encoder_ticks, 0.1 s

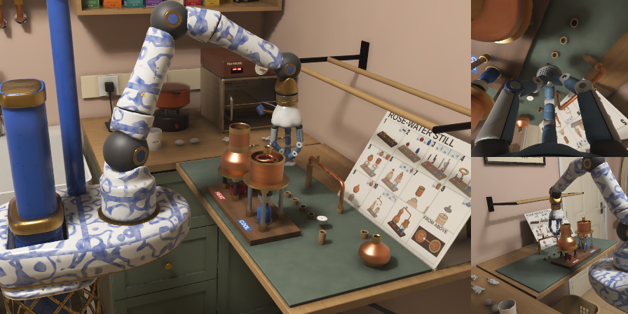R joints -33 21 -40 102 16 58 -14, 513 4 158, 8 0 -100, 100 3 8, 7, tips 0 -11 146, 11 6 146, -10 6 146. Torso joints 540. Base. Camera -116 -1215 708, 33 86 -38, 94 -35 3
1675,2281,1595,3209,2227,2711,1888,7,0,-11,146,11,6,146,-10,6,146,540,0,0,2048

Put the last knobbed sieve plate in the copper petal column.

1627,2205,1580,3196,2164,2788,1951,0,0,1,139,-6,-4,136,6,-3,136,540,0,0,2048
